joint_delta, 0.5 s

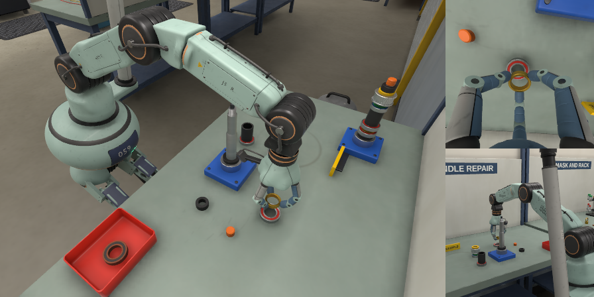R joints 6 47 52 1 70 -68, 635 -63 63, 0 0 -100, 46 89 0, 34, tips 0 -25 145, 22 12 145, -22 12 146. Torso joints 162. Base. Camera 708 -458 597, -35 64 -68, 88 48 0

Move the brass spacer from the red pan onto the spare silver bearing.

R503528510501464496485t500506498i492496497m509495497
